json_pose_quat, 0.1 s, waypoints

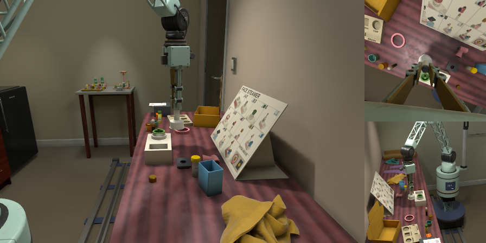R 597 -496 202, 1 -1 -100, -97 -25 -1, 24. Base. Camera -388 -441 423, 95 -8 -29, -8 -100 0
{"arm": {"position": [0.597, -0.496, 0.202], "rotation": [0.000, 0.789, -0.614, 0.007], "gripper": 0.024}, "base": [0.000, 0.000, 0.000]}

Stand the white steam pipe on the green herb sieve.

{"arm": {"position": [0.567, -0.422, 0.225], "rotation": [-0.001, 0.794, -0.608, 0.001], "gripper": 0.000}}
